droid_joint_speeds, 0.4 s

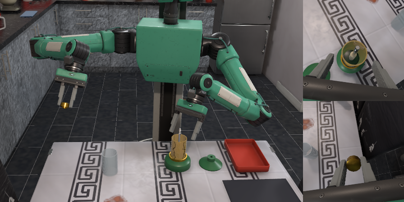R joints 92 58 -79 108 -117 81 -145, 673 -333 236, 61 -8 -79, 17 -96 23, 30. L joints 52 28 -43 113 -135 93 29, 633 105 129, 51 -26 -82, -45 -89 0, 84. Torso joints 510. Base. Camera 1687 105 779, -89 -10 -44, -13 99 2

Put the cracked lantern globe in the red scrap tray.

[0.00, 0.00, 0.00, 0.00, 0.00, 0.00, 0.00, 1.00, -0.09, -0.09, -0.07, -0.22, -0.15, -0.20, -0.10, 0.24, 0.002, 0.000, 0.000, 0.000]
